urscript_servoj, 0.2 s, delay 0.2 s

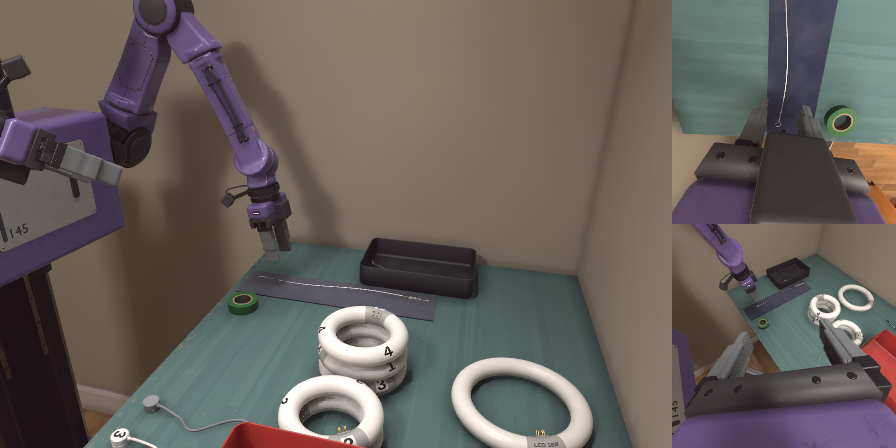R joints 139 77 79 142 104 54 -17, 360 -79 366, 40 74 -53, 91 -37 18, 94. L joints 160 6 -12 133 5 -16 -9, 407 318 78, 20 1 -98, 3 -100 -1, 45. Torso joints 683. Base. Camera 930 -560 573, -37 84 -39, 92 40 0
servoj([2.4253, 1.3479, 1.3863, 2.4745, 1.8205, 0.9483, -0.3043]) # right
rq_move(0) # right
servoj([2.7843, 0.1128, -0.2077, 2.3262, 0.0922, -0.2795, -0.1558]) # left
rq_move(133) # left
set_torso([0.683])
set_base([0.000, 0.000, 0.0000])

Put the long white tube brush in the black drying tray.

servoj([2.7342, 0.1131, -0.1993, 2.2863, 0.1050, -0.3249, -0.1387]) # left
rq_move(157) # left
set_base([0.000, 0.000, -0.0001])
